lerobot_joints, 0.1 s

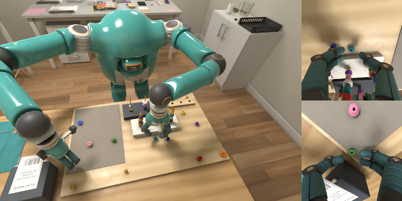R joints 108 77 -83 90 98 -81 -9, 562 -320 45, 0 0 -100, 71 71 0, 33, tips 0 -26 130, 12 24 130, -12 24 131. L joints 111 41 -70 86 -91 94 -31, 538 32 60, 1 2 -100, -18 -98 -2, 34, tips 0 26 145, 12 -25 147, -12 -25 146. Torso joints 379. Base. Camera 840 -95 622, -65 20 -74, 24 97 5
{"right_j1.pos": 107.8, "right_j2.pos": 77.4, "right_j3.pos": -82.6, "right_j4.pos": 89.9, "right_j5.pos": 98.4, "right_j6.pos": -81.0, "right_j7.pos": -8.8, "right_grip.pos": 26, "right_thumb_x.pos": 0.0, "right_thumb_y.pos": -25.8, "right_thumb_z.pos": 129.6, "right_index_x.pos": 11.5, "right_index_y.pos": 24.1, "right_index_z.pos": 130.4, "right_middle_x.pos": -11.5, "right_middle_y.pos": 24.5, "right_middle_z.pos": 130.7, "left_j1.pos": 110.8, "left_j2.pos": 40.5, "left_j3.pos": -70.2, "left_j4.pos": 86.2, "left_j5.pos": -91.3, "left_j6.pos": 93.6, "left_j7.pos": -30.6, "left_grip.pos": 27, "left_thumb_x.pos": 0.0, "left_thumb_y.pos": 26.3, "left_thumb_z.pos": 145.2, "left_index_x.pos": 11.5, "left_index_y.pos": -24.8, "left_index_z.pos": 146.6, "left_middle_x.pos": -11.5, "left_middle_y.pos": -25.2, "left_middle_z.pos": 146.4, "t1.pos": 379.4, "forward.pos": 0.0, "left.pos": 0.0, "turn_left.pos": 0.0}

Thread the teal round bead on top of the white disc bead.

{"right_j1.pos": 107.8, "right_j2.pos": 77.4, "right_j3.pos": -82.6, "right_j4.pos": 90.0, "right_j5.pos": 98.4, "right_j6.pos": -81.0, "right_j7.pos": -8.8, "right_grip.pos": 26, "right_thumb_x.pos": 0.0, "right_thumb_y.pos": -25.7, "right_thumb_z.pos": 129.7, "right_index_x.pos": 11.5, "right_index_y.pos": 24.2, "right_index_z.pos": 130.3, "right_middle_x.pos": -11.5, "right_middle_y.pos": 24.6, "right_middle_z.pos": 130.6, "left_j1.pos": 108.8, "left_j2.pos": 40.1, "left_j3.pos": -71.3, "left_j4.pos": 86.3, "left_j5.pos": -93.0, "left_j6.pos": 91.7, "left_j7.pos": -30.5, "left_grip.pos": 21, "left_thumb_x.pos": 0.0, "left_thumb_y.pos": 22.8, "left_thumb_z.pos": 145.2, "left_index_x.pos": 11.5, "left_index_y.pos": -20.3, "left_index_z.pos": 146.5, "left_middle_x.pos": -11.5, "left_middle_y.pos": -21.2, "left_middle_z.pos": 146.4, "t1.pos": 379.3, "forward.pos": 0.0, "left.pos": 0.0, "turn_left.pos": 0.0}
